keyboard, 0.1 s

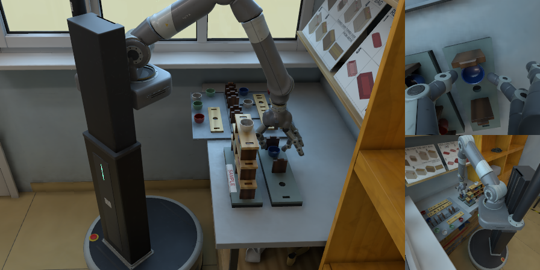R 302 942 1261, 3 100 -1, 98 -3 -21, 58, tips 0 -42 176, 30 107 170, 0 40 178, -30 108 170. Base. Camera 1015, 1 58 82, 100 -1 0

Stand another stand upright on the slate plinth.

> a4 r17 w10 q1 z6 thumb 0 -2 0 index 0 5 -4 middle 0 1 0 ring 0 6 -4
